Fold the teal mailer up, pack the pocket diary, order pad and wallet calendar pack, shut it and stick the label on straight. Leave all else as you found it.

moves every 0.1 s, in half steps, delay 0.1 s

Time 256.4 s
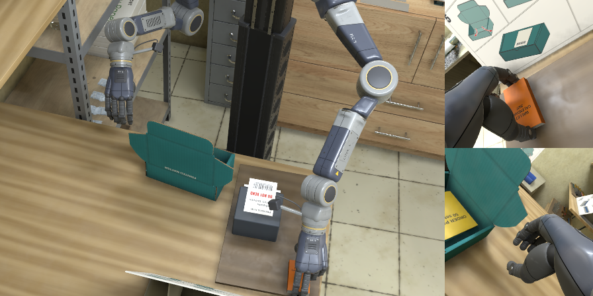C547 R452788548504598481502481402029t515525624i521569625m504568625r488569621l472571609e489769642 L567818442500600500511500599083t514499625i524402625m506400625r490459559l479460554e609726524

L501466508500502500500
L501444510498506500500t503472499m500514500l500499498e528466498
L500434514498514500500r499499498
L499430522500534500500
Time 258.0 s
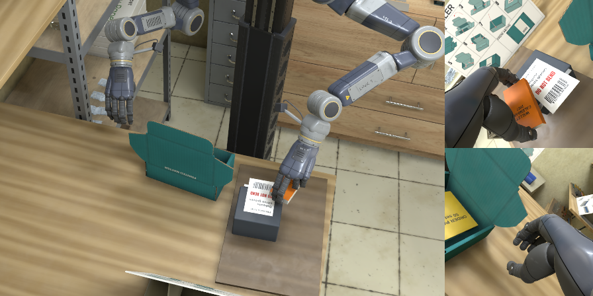C547 R453787548504598481502481402029t515525624i521569625m504568625r488569621l472571609e489769642 L558792500500600499551501586082t515500625i524403625m506402625r490457556l478458551e642724556

L429504592500494500500
L409508574500492500500e436586490
L397508558502492500500e412588473
L391508546502494498500
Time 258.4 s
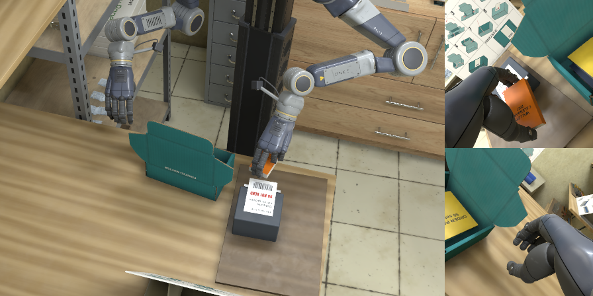C547 R452787548504598481502481402029t515525624i521569625m504568625r488569621l472571609e489769641 L541793518499600499546501589082t515500625i524403625m506402625r490457556l478458551e629743556

L388508541500494498500
L388510537500494500500
L391514530500494502500
L400518521498496500500
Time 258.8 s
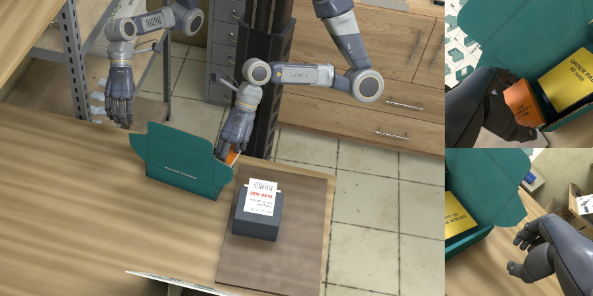C547 R452788548504598481502481402029t515525624i521569625m504568625r488569621l472571609e489769642 L517796526500600500541500591082t515500625i524403625m506402625r490457556l478458551e602760556

L413522511498496500500
L430520505e430514503
L450514500498498502500e451504494
L471506498e472498489
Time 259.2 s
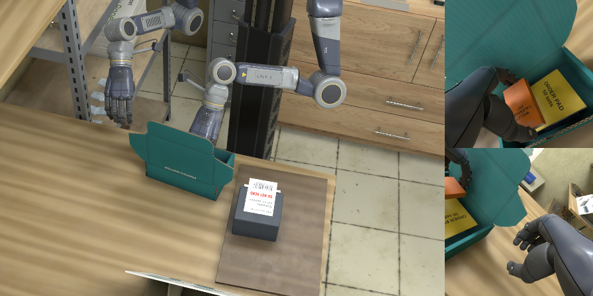C547 R452788548504598481502481402029t515525624i521569625m504568625r488569621l472571609e489769642 L499801529501600500539499592082t515500625i524403625m506402625r490457556l478458551e586764557

L490500497
hold
hold
hold
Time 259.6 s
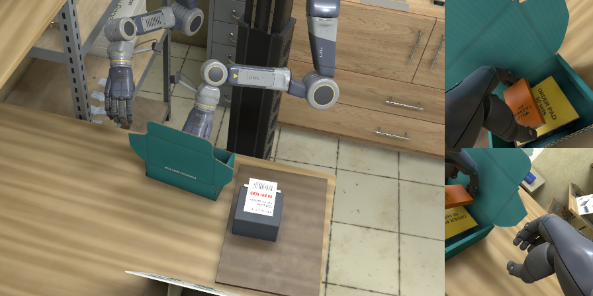C547 R452787548504598481502481402029t515525624i521569625m504568625r488569621l472571609e489769642 L496801529500600500538500592082t515500625i524403625m506403625r490457556l478458551e585764557

hold
hold
L502498498
hold
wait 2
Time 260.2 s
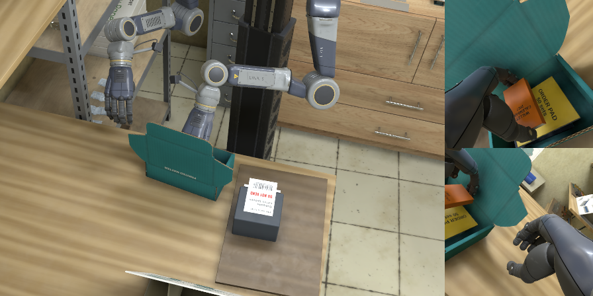C547 R452788548504598481502481402029t515525624i521569625m504568625r488569621l472571609e489769642 L496801528500600499538500592082t515500625i524403625m506403625r490457556l478458551e585764557

L500510498
L499522494
L499532496
L500538498
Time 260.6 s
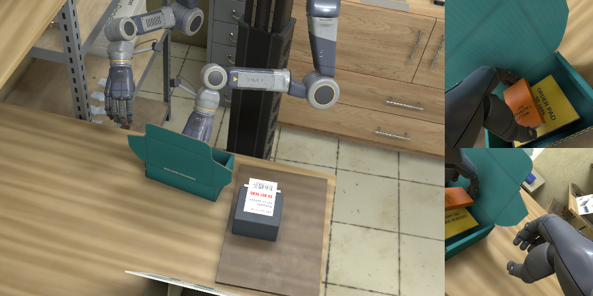C547 R452788548504598481502481402029t515525624i521569625m504568625r488569621l472571609e489769642 L496806527500600499538500592082t515500625i524403625m506403625r490457556l478458551e585764558

L500536500
L502530502
L502524502
L500516502
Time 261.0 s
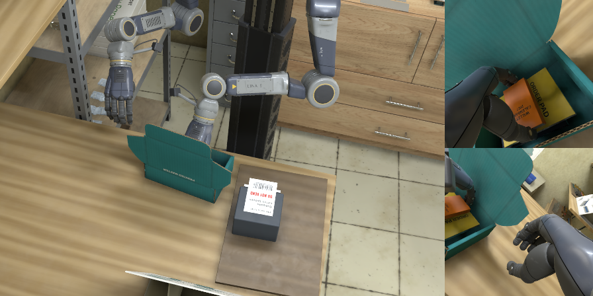C547 R452788548504598481502481402029t515525624i521569625m504568625r488569621l472571609e489769642 L496813527500600499538500592082t515500625i524403625m506403625r490457556l478458551e585765560

L500508502
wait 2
Lt501486501i499510501m500506500
Lt500499500i500499500m500500501
Lt500501500i500498500m500498500
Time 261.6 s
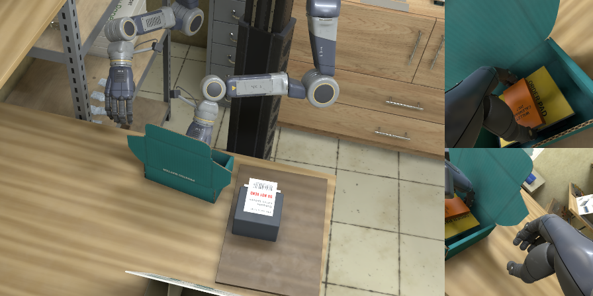C547 R452788548504598481502481402029t515525624i521569625m504568625r488569621l472571609e489769642 L496813527500600499538501592083t515501625i524403625m506403625r490457556l478458551e585765560

Lt500502500i500497500m500497500
Lt500502500i500497500m500496500
hold
Lm500496500
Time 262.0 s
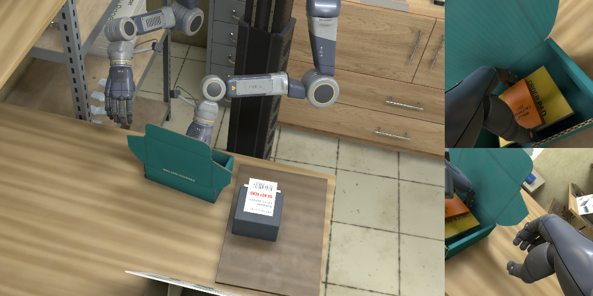C547 R452788548504598481502481402029t515525624i521569625m504568625r488569621l472571609e489769642 L496814527500600499538501592089t515504624i524399625m506401625r490457556l478458551e585765560

hold
L502502500m501496500
hold
L502494500
